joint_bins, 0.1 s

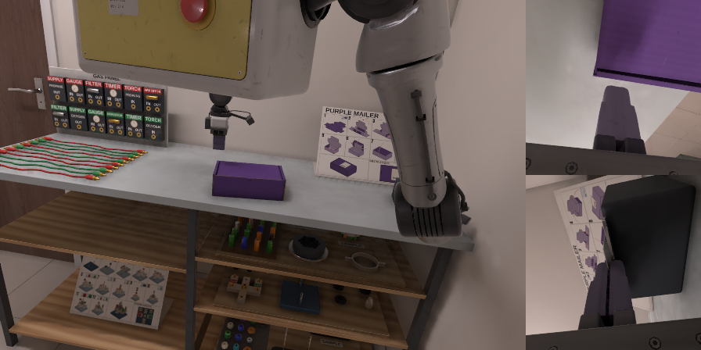R joints 18 21 -4 53 -28 28 137, 638 -397 75, 98 19 0, 0 0 -100, 0. L joints 86 45 -123 104 77 -56 2, 466 253 133, 0 0 -100, -88 -48 0, 0. Torso joints 602. Base. Camera -394 -296 415, 86 38 -34, 43 -90 10

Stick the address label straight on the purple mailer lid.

128 128 128 128 128 128 128 3 128 128 128 128 128 128 128 0 128 128 128 128
